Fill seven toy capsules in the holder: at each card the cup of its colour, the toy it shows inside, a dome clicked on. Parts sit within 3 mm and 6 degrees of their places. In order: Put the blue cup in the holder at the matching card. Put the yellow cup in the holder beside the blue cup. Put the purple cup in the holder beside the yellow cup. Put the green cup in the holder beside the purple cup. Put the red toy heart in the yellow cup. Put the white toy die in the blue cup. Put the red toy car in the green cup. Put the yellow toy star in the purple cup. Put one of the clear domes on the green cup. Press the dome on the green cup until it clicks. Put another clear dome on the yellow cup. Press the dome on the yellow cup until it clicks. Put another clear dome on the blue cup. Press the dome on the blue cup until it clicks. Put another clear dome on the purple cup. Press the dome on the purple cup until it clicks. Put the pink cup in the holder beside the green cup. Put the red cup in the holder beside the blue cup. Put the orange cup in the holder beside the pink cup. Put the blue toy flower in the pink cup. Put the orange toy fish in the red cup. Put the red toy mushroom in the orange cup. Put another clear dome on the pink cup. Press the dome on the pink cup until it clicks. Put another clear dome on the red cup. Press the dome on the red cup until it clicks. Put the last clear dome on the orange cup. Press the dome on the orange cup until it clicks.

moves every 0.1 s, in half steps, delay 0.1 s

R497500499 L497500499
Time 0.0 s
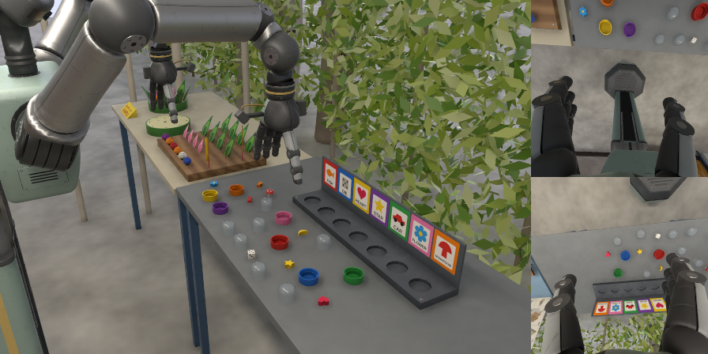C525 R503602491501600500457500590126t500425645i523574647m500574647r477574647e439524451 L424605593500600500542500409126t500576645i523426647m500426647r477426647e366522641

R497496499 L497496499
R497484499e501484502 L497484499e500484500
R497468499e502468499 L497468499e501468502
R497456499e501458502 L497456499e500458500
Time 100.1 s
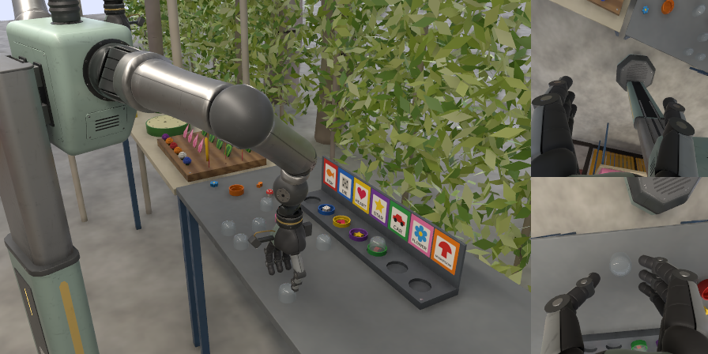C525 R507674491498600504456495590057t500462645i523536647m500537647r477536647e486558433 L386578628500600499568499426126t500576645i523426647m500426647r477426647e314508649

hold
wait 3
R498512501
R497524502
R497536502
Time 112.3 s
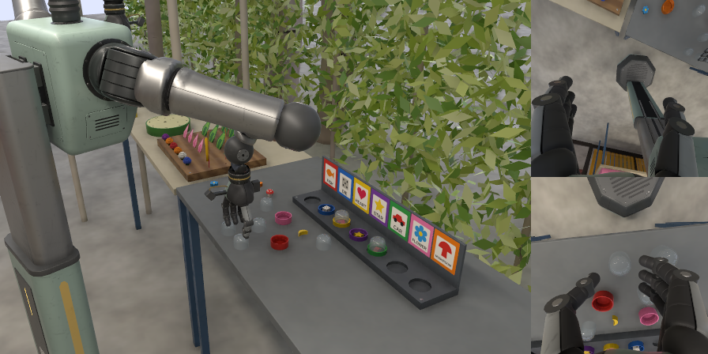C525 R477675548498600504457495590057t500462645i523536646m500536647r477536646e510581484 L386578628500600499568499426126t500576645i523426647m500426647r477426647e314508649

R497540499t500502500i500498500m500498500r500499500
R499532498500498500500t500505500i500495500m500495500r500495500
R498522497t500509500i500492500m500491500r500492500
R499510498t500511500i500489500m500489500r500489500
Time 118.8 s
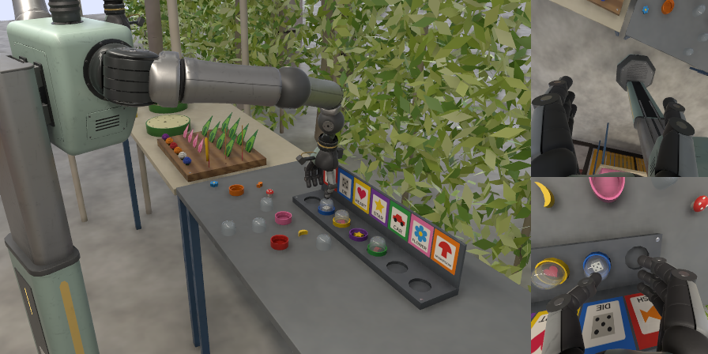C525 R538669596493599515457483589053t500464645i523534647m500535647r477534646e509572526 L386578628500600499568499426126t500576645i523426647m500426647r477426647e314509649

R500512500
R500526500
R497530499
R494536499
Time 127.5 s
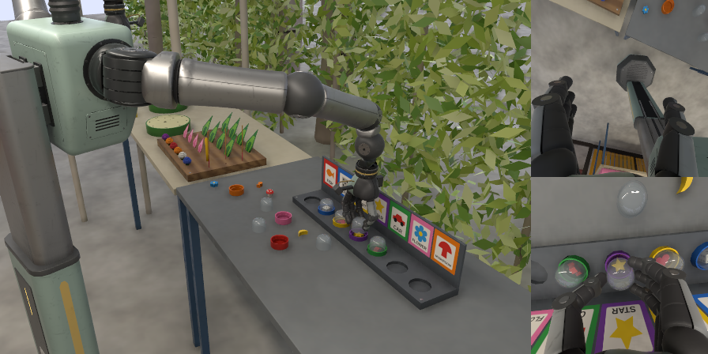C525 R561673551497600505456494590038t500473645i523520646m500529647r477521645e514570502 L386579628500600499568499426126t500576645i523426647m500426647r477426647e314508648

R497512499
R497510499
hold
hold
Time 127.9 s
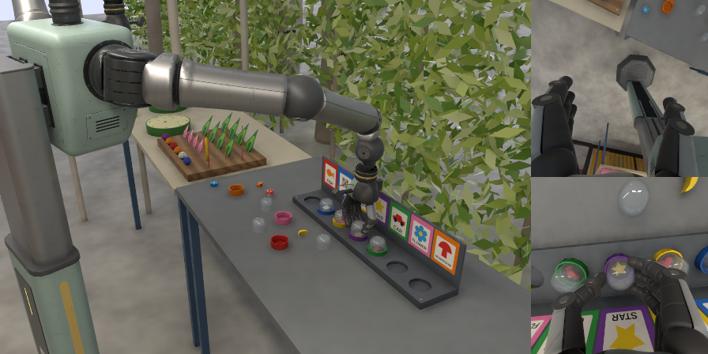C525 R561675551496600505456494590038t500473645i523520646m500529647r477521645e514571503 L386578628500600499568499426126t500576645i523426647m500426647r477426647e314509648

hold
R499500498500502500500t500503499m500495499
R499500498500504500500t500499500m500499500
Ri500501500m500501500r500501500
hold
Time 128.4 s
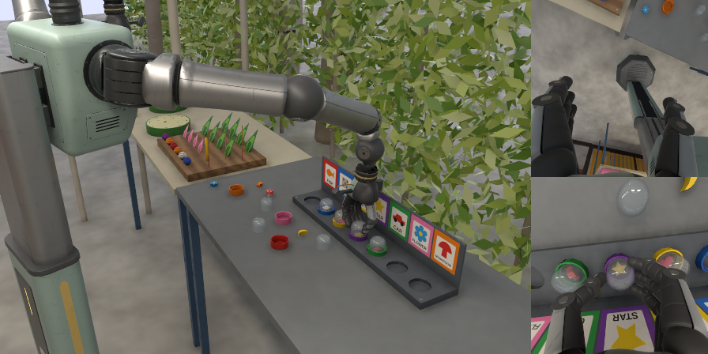C525 R561676551496600505458494590040t500472645i523520646m500529647r477521645e514572503 L386578628500600499568499426126t500576645i523426647m500426647r477426647e314509648

Rt500499500i500502500m500501500r500502500
Ri500502500m500501500r500502500
Rt500495500i500506500m500505500r500506500
R499496498t500492500i500511501m500507500r500510501
R497478499504500502500t500493500i500511501m500505499r500510501
R496464505507500503500m500502499
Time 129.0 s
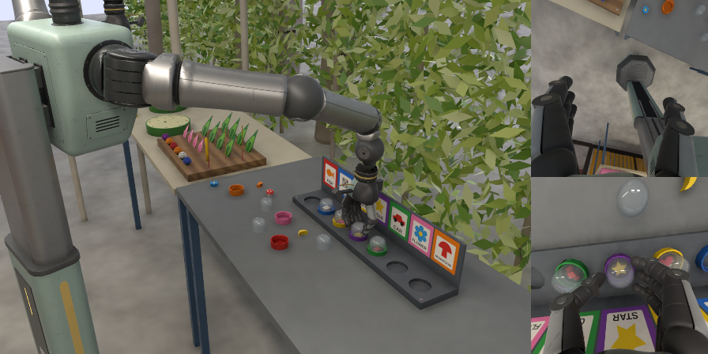C525 R561675551496600505458494590048t500469645i523526646m500534647r477527646e514571503 L387578628500600499568499426126t500576645i523426647m500426647r477426647e314509648

R489468522509498503500m500499499
R480478538512498504500
R480490538509500503500i500501500m500499500r500501500
R485498525507500503500
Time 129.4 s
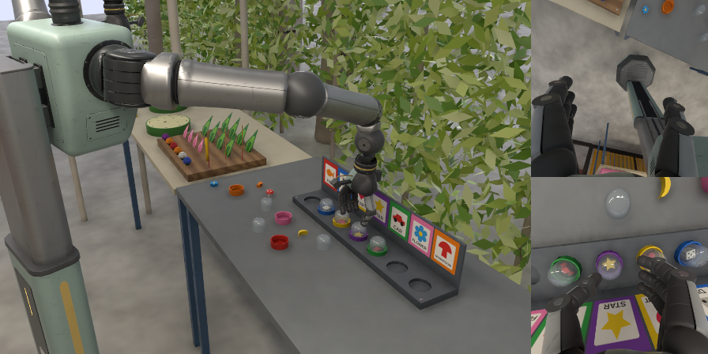C525 R559669556494599512457487589054t500464645i523534647m500536646r477534647e514569500 L386578628500600499568499426126t500576645i523426647m500426647r477426647e314509648

R492502513
hold
hold
hold
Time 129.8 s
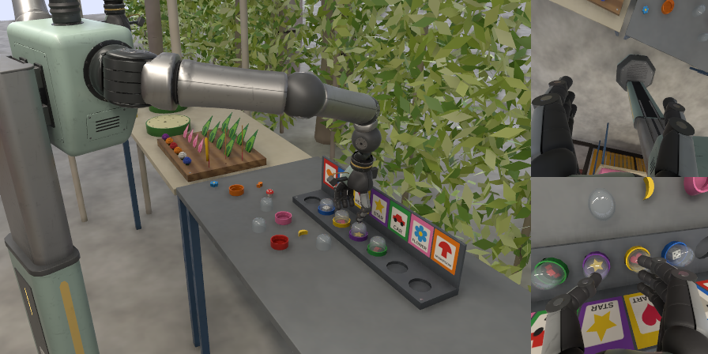C525 R557669559493599515457484589053t500464645i523534647m500535646r477534647e514569500 L387578628500600499568499426126t500576645i523426647m500426647r477426647e314509648

R499512498
R499526498
R498530497
R496536498
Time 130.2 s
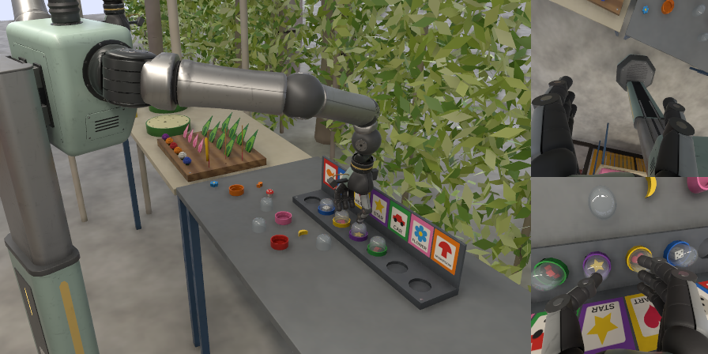C525 R557670559494599514458484589052t500465644i523534647m500535646r477534647e514570501 L386578628500600499568499426126t500576645i523426647m500426647r477426647e314509648

R496536498t500497502
R496530498
R496508501t500495503
R496488501t500494503
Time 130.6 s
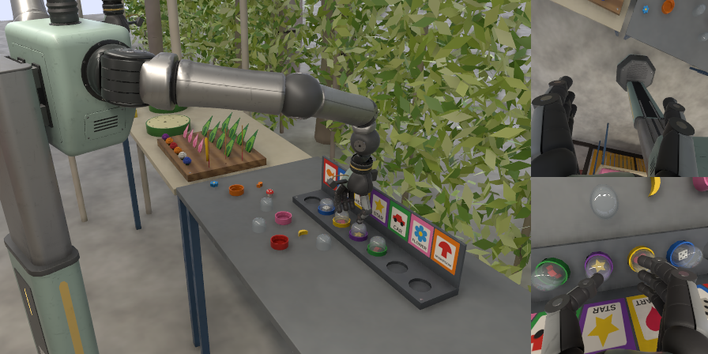C525 R557671559495599512457486589051t500467643i523534647m500535646r477534647e514571502 L386579628500600499568499426126t500576645i523426647m500426647r477426647e314509648

R496486498t500495503
R496490498t500498501
Rt500501500
Rt500502499
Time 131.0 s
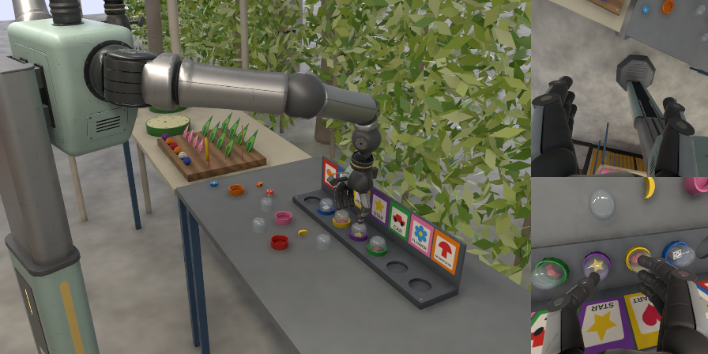C525 R557669559493599514457484589056t500461646i523534647m500535646r477534647e514570500 L387578628500600499568499426126t500576645i523426647m500426647r477426647e314509648

R499498498t500502499
R492492498
R479484497499502498500t500499499i500502500m500501500r500502500
R455482494495512496500t500495500i500506500m500505500r500506500
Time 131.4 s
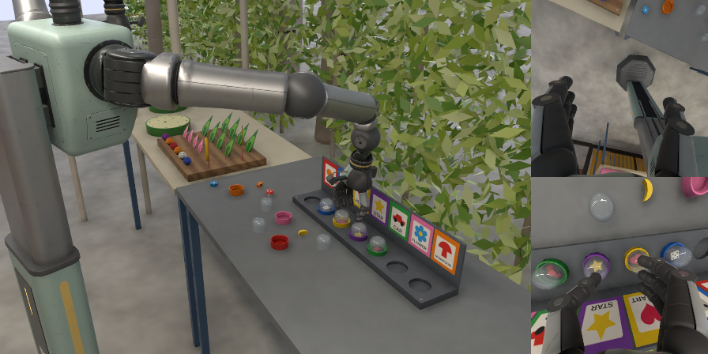C525 R556667559493599514457484589054t500464645i523534647m500535646r477534647e514569499 L387578629500600499568499426126t500576645i523426647m500426647r477426647e314509648

R435486496491522497500t500494500i500506500r500506500
R429494495488524496500e500494476
R436498495488522496500e500494490
R453500495491516497500t500499500
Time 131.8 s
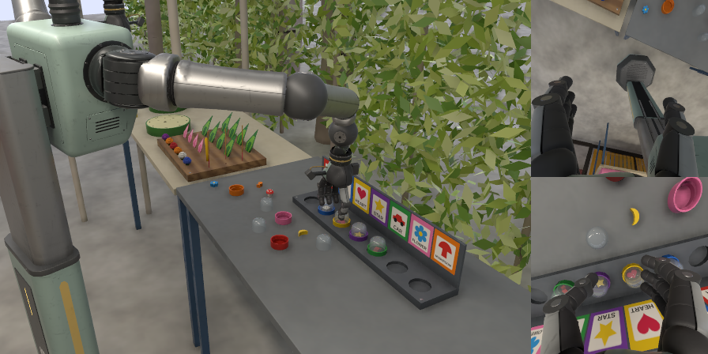C525 R542665558498600508471492595063t500459645i523540647m500539646r477540647e514567491 L386578628500600499568499426126t500576645i523426647m500426647r477426647e314509648

R471500496494510499500m500501500
R486502497
R494500499500502500500
hold
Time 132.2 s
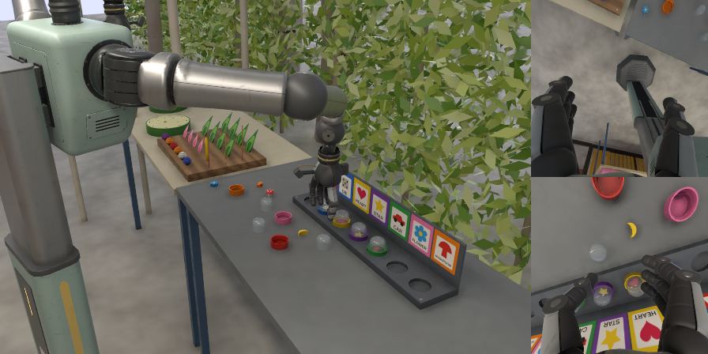C525 R537665557499600504477496597064t500458645i523540647m500540646r477540646e514567491 L386578628500600499568499426126t500576645i523426647m500426647r477426647e314509648

hold
B500500501
B502497511
B505493528
B508489545
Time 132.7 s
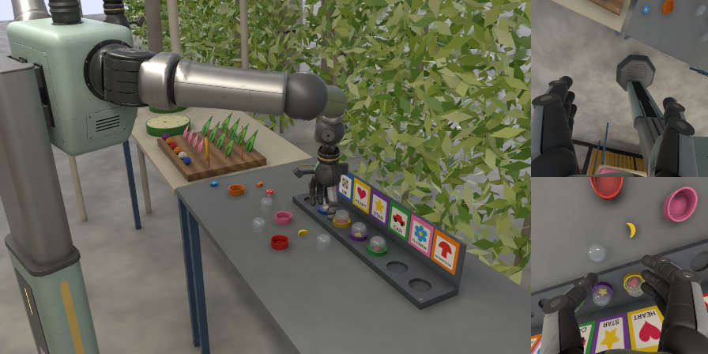C525 R537665559499600504477495597064t500458645i523540647m500540646r477540646e515567492 L386578628500600499569499427126t500576645i523426647m500426647r477426647e313509647

B510487553
B511487554
B509488548
B506492533
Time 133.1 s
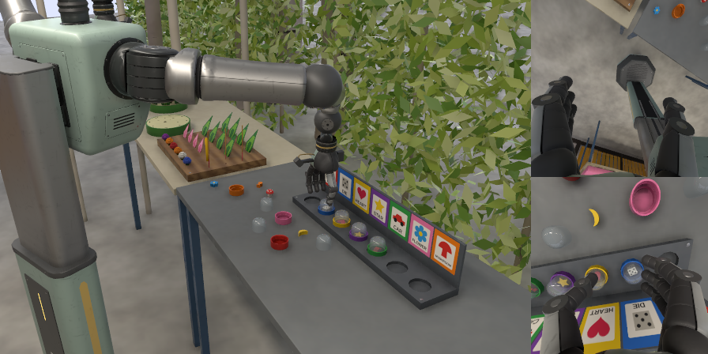C525 R538665582498600504462495592064t500458645i523540647m500540646r477540646e526567513 L378578628500600499579499438126t500576645i523426647m500426647r477426647e303509636

B502497514
hold
hold
hold
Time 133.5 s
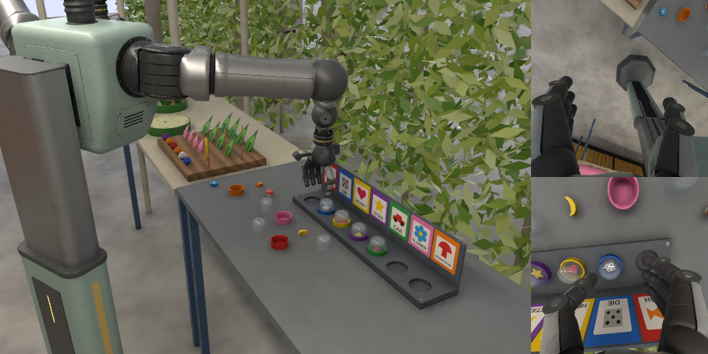C525 R537665591498600504457496590064t500458645i523540647m500540646r477540646e529567521 L374578627500600499582499443126t500576645i523426647m500426647r477426647e299509631

hold
hold
hold
hold
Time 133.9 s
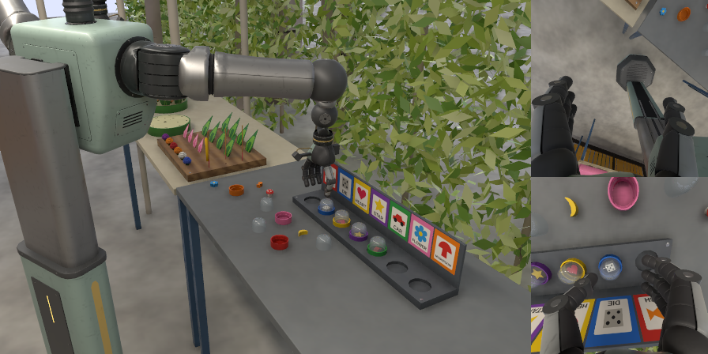C525 R537665591498600504457496590064t500458645i523540647m500540646r477540646e529567521 L374578627500600499582499443126t500576645i523426647m500426647r477426647e299509631

R484500494
R469502490
R447506483
R429510478
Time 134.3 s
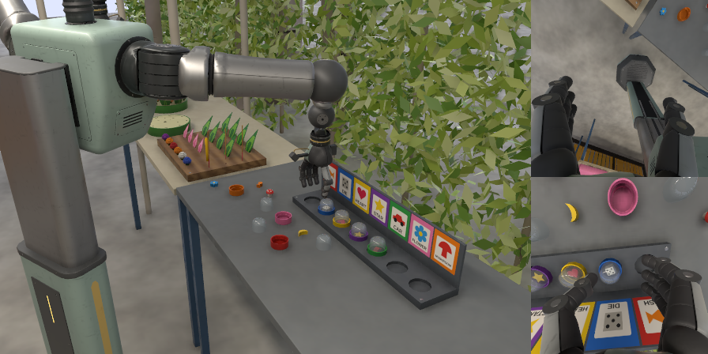C525 R533666590498600504457495590064t500458645i523540647m500540646r477540646e529567520 L374578627500600499582499443126t500576645i523426647m500426647r477426647e299509631

R419514473
R414520474
R425528478
R442532482
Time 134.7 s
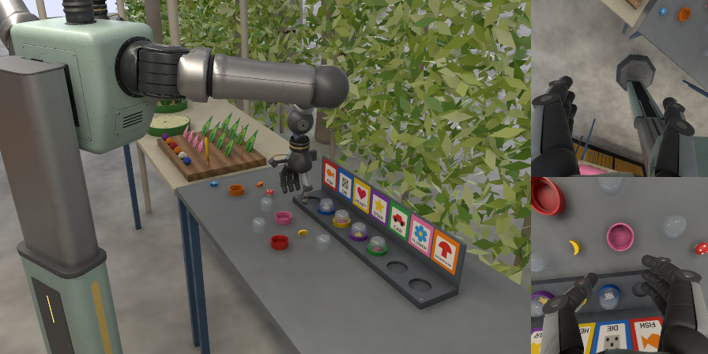C525 R517669585498600504457496590064t500458645i523540647m500540646r477540646e529570516 L374578627500600499582499443126t500576645i523426647m500426647r477426647e299509631

R467528486
R486522493
R493512497
R499504498
